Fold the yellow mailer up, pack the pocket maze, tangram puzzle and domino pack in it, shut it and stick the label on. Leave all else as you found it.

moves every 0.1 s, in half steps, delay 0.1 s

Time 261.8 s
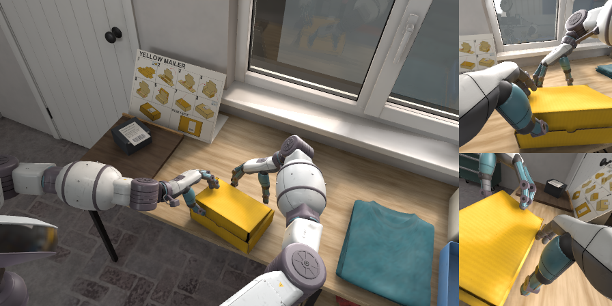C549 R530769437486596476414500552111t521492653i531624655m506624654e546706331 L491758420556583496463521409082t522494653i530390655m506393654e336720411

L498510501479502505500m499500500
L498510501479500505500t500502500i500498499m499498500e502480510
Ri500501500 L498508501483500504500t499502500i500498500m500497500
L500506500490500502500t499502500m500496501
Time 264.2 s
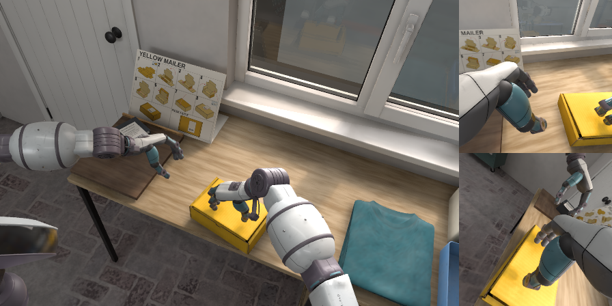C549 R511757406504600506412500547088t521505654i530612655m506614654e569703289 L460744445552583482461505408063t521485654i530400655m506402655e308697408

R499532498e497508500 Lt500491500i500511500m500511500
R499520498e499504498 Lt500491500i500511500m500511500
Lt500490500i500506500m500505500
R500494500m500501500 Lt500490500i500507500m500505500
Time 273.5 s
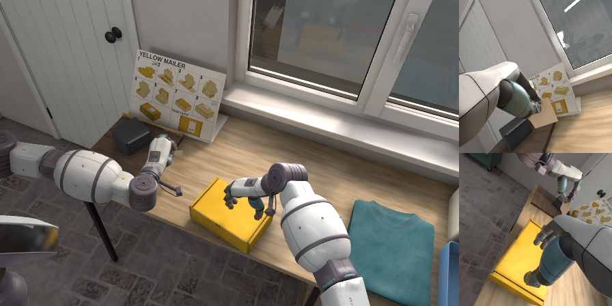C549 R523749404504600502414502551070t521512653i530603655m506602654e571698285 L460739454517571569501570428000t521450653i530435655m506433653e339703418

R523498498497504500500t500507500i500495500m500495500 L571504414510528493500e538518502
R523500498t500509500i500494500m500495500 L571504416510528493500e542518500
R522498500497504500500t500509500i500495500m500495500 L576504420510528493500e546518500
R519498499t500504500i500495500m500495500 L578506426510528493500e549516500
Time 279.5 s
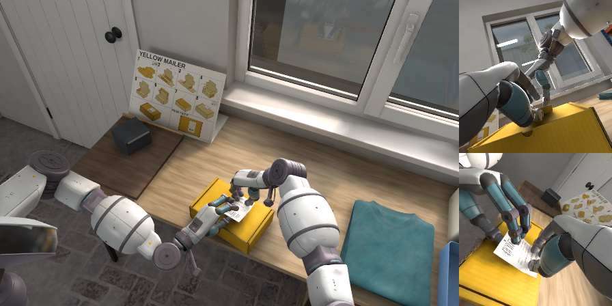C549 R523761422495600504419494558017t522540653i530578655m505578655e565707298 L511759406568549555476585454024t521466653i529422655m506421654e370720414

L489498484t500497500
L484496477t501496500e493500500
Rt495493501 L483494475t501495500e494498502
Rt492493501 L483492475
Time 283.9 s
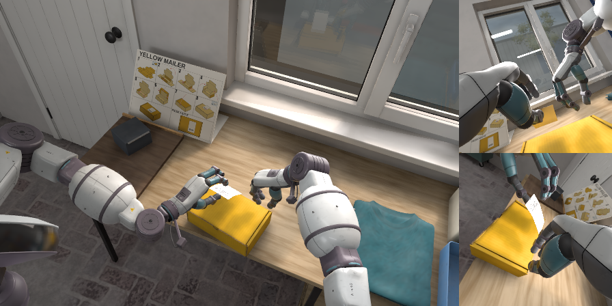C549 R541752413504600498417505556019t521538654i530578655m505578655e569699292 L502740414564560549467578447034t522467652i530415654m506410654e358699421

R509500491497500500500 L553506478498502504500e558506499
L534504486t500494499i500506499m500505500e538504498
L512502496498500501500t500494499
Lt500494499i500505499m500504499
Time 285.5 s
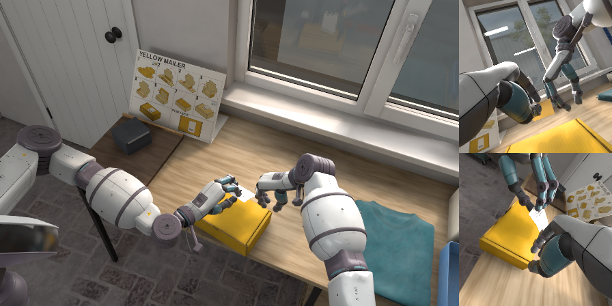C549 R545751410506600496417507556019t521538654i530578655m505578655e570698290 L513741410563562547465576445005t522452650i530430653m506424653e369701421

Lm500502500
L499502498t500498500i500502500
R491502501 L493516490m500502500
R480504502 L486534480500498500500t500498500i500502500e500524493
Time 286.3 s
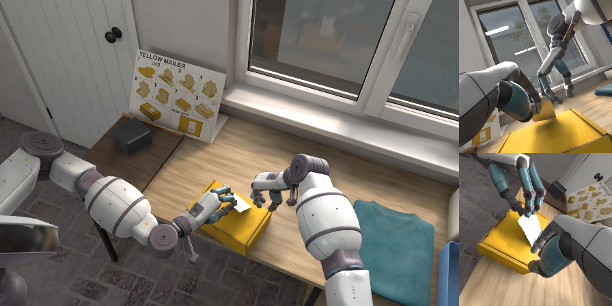C549 R540752411506600496417507556019t521538654i530578655m505578655e570699291 L509749405562562547466576445000t523450651i530432653m506428654e369706419

R473504504 L490538485t499503501i500499500e501524492
R472508502 L491536487t500503501i500499500m500499500e500522493
R473506504 L495536489t500506502i500494501m500498501e501522492
R473504504 L497532492t500507502m500497501e501518492
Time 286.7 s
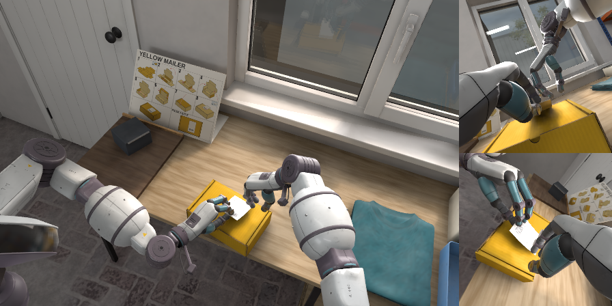C549 R534753411506600496417507556019t521538654i530578655m505578655e569700292 L507757402562562548466576445003t522453652i530431653m506428654e369711418

R482504503 L498522497t499507502e501512494
Lt499505501e499504498
hold
hold
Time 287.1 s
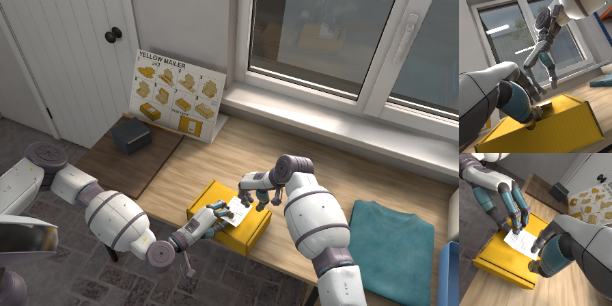C549 R531754412506600496417507556019t521538654i530578655m505578655e569700293 L507761401562562548466576445014t521460654i530426655m506425655e369714416

L500500500
R498500501 Lt500499500
R481502511
R458504524 Lt500498500
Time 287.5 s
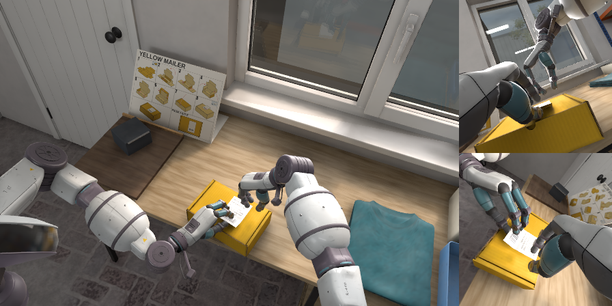C549 R531754412506600496417507556019t521538654i530578655m505578655e569700293 L507761401562562548466576445015t521461654i530426655m506425655e369714416

R446510531e486504536 Lt500498499
R449514531 Lt500498499
R466524521 Lt500498499
R484534509
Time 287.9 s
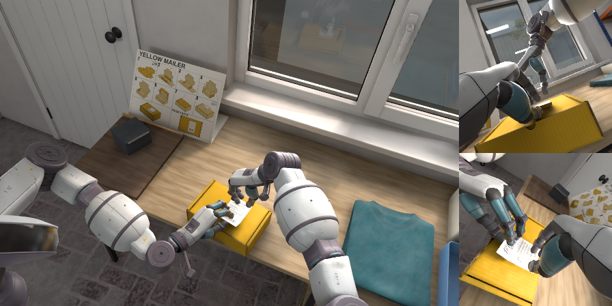C549 R522755418506600496417507556019t521538654i530578655m505578655e566701300 L507761401562562548466576445013t522459653i530426655m506425655e369714417

R497536500
R502528499 Lt499500500
R502516499
R502516499500500500500i500501500
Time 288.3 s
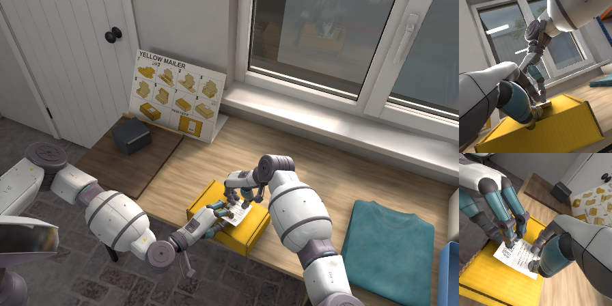C549 R519761419505600496417506556018t521538654i530577655m505577654e565704301 L507761401562562548466576445012t521458653i530426655m506425655e369714417

R505516497507498510500m501501500
R508516494513498522500m501502500
R510514493511500519500
R505514497t500499500
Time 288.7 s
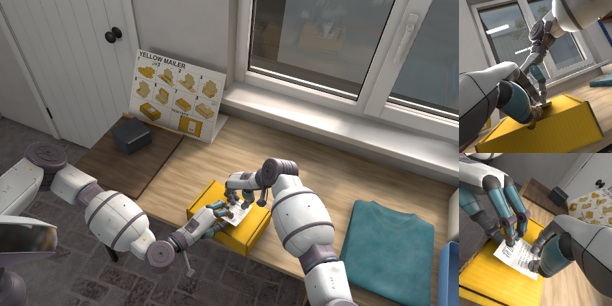C549 R520761419498600502417497556017t522539653i530577655m506577654e565707298 L506761401562562548466576445012t521458653i530426655m506425655e369714417

R501504502
R497490500501500502500t500496501e505490494
R487486482
R478490462m499500500 Lt499500501
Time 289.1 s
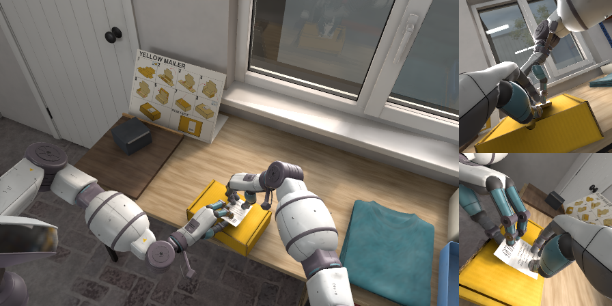C549 R520760419495600503417494556018t521539653i530578655m506578654e565707296 L506761401562562548466576445012t521458653i530426655m506425655e369714417

R478512464t500500499
R491526484t500501500
R497526500
R500518503499500498500 Lt501500500
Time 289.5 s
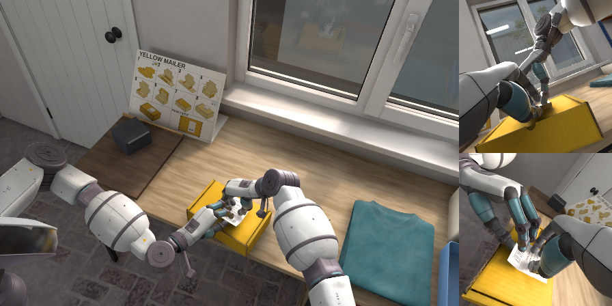C549 R516761413494600505417493556019t521538653i530578655m505578654e567708291 L506761400562562548466576445013t520459654i530426655m506425655e369714417

R497518502494500492500
R496516505490500485500 Lt501500499
R496516505491498487500
R500514503t499499500 L500500500
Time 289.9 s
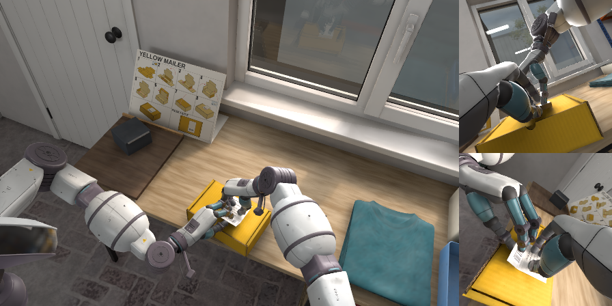C549 R516761413500600500417500556018t522539653i530577654m505578654e567706294 L506761400562562548466576445013t520459654i530426655m506425655e369714416

R503512500499500498500 L495498489
L486496476
Ri499503501m501501501 L480494468e494504499
L479496473e497502500
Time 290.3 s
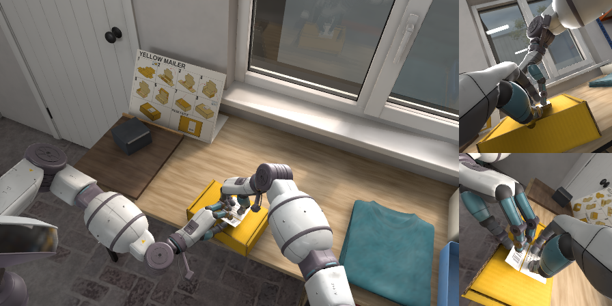C549 R516761413502600499417503556018t521538653i530576654m505577654e566705295 L505761398562562548466576445013t521459653i530426655m506425655e369715416

L489498484
Ri500503501m500501501
Ri500504501
hold
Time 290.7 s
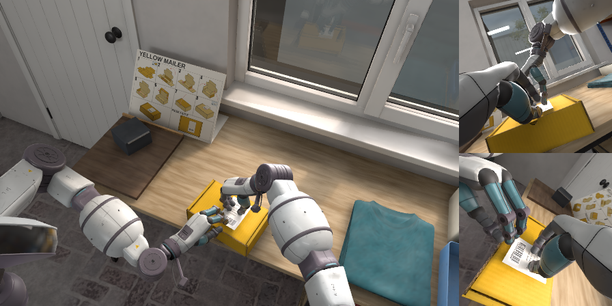C549 R516761413502600499417503556018t521538653i530576654m506577654e566706295 L502760394562562548466576445013t521459653i530426655m506425655e368715416

Rm499501502
Ri500504501m499502502
hold
L502502503
Ri500504502
hold
Ri500505502
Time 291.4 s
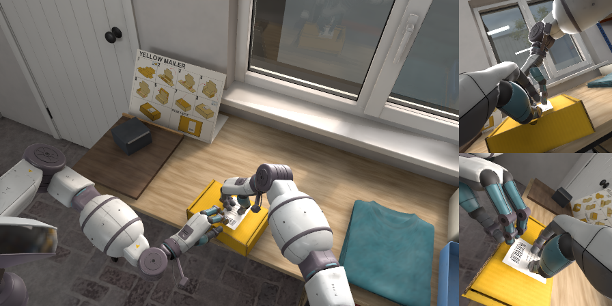C549 R516761413503600499417503556018t521538653i530577654m506577654e566706295 L502760395562562548466576445013t521459653i530426655m506425655e368715416

Ri500505501m500503501
R503516500 L492496506t500503500i500496500m500497500
R504516499498500497500 L471484515t500505500i500495500m500495500e466482507
R506518498500500500500 L455474527t500503500i500497500m500497500e446470511
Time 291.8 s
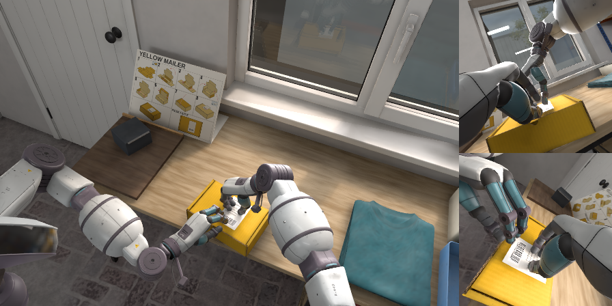C549 R516761413502600499417502556019t521538653i530577655m506577655e566706295 L501759395562562548466576445016t521460653i530424655m506424655e367715416

R505518497506500513500 L452470536t500504500i500496500m500496500e439464511
R508518497510502518500i500504500 L457476543t500502500i500498500m500498500e441466510
Rt501501500i500502500 L464476547t500505500i500495500m500495500e442464508
R503512500502500503500i500497499m500499499 L466478553t500502500i500498500m500498500e443464506
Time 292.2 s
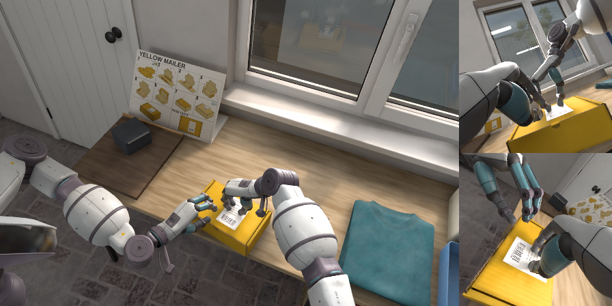C549 R517761413495600504417494556021t521539653i530581655m506580656e567707291 L492753402562562548466576445024t521464653i530420655m506420655e356709419

R498496501m500498499 L466476556t500505500i500495500m500496500e443464503
R487488485t501498501e509488484 L464478557t500502500i500498500m500498500e442464501
R463488448e516486457 L465476554t500505500i500495500m500495500e443466498
R456500431i500499500e517494447 L465474551t500502500i500499500m500498500e446466496
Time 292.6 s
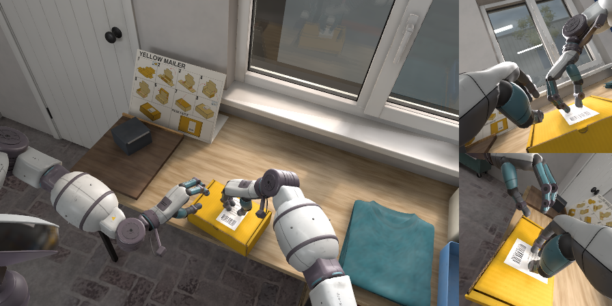C549 R515760411495600504417494556019t522538653i530578655m506578655e568707290 L485749414562562548466576445032t521468653i530416655m506416655e344701420

R471522452e506508464 L464474550t500505500i500496500m500496500e448468495
R492530486t499500500e499512488 L465476551t501502500i500498500m500498500e447468493
Re497508500 L466480556t501505500i500495500m500495500e448468492
R499520506495500496500 L466480556t500502500i500498500m500498500e452470490
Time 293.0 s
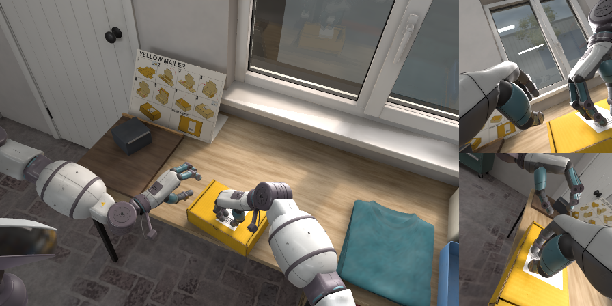C549 R510761402495600505417493556018t522539653i530577655m506578655e570706283 L478743423562562548466577445040t521472653i530412655m506412655e333694419

R495518506487500485500t499500500 L466478556t500505500i500496500m500496500e450472488
R495516506485500479500 L466476556t500502500i500498500m500499500e452472487
L466478556t500505500i500495500m500495500e454474486
L472482544t500507500i500493500m500493500e465480488
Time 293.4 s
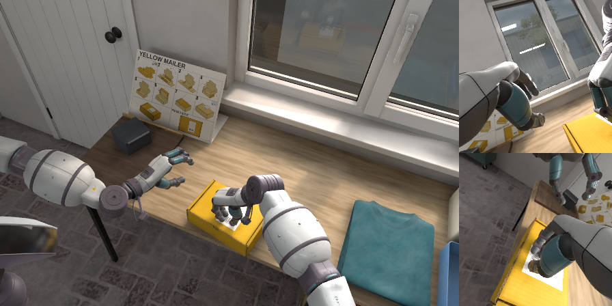C549 R509762403505600497417506556017t521539653i530575654m506576654e569704288 L470738435562562548466577445048t521476653i530408655m506408655e323688417

Ri500503501 L487490524t500510501i500490500m500490500
Ri500504501m500503501 Lt500511501i500489500m500489500
Lt500512500i500489500m500489500
Ri500504501m500503501 L501502502t500512500i500489500m500489500
